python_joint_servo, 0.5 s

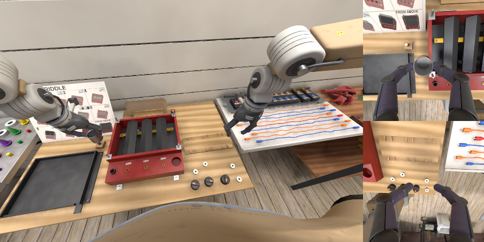R joints 118 40 -115 124 -73 14 -99, 329 -272 1051, 0 0 -100, 0 -100 0, 44, tips 0 -31 146, 0 30 146. L joints 113 45 -114 115 -71 -4 -111, 420 307 1041, 27 1 -96, 1 -100 -1, 36, tips 0 26 146, 0 -27 146. Torso joints 591. Base. Camera 93 -11 1456, 63 -10 -77, -15 -99 0
right.servo_j([2.062, 0.705, -2.008, 2.165, -1.279, 0.237, -1.730])
right.gripper.move(0.044)
right.move_thumb(0.000, -0.031, 0.146)
right.move_index(0.000, 0.030, 0.146)
left.servo_j([1.964, 0.793, -1.985, 2.011, -1.247, -0.070, -1.946])
left.gripper.move(0.036)
left.move_thumb(0.000, 0.026, 0.146)
left.move_index(0.000, -0.027, 0.146)
torso.move(0.591)
base.move(0.000, 0.000, 0.000)

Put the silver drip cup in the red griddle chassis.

right.servo_j([2.062, 0.706, -2.008, 2.166, -1.278, 0.236, -1.730])
right.gripper.move(0.045)
right.move_index(0.000, 0.030, 0.147)
left.servo_j([1.950, 0.491, -1.914, 2.157, -1.206, -0.075, -1.795])
left.gripper.move(0.021)
left.move_thumb(0.000, 0.010, 0.141)
left.move_index(0.000, -0.002, 0.138)
